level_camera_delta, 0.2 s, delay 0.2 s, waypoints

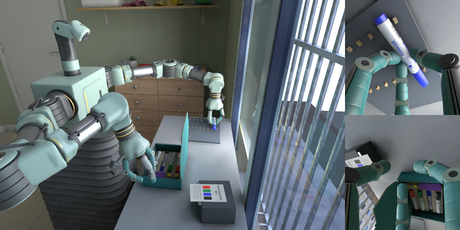R -85 468 537, 34 94 -5, -55 24 80, 39, tips 0 -28 146, 24 14 146, -24 14 146. L 222 593 1124, 0 100 1, 98 0 -18, 13, tips 0 20 147, 8 -7 145, -9 -7 145. Base. Camera 626, -1 44 90, 100 2 0

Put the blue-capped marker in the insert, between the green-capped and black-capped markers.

R500500499500500500501t500500499i500500500m500500500 L450444472500499500487t500493497i497504498m502503498
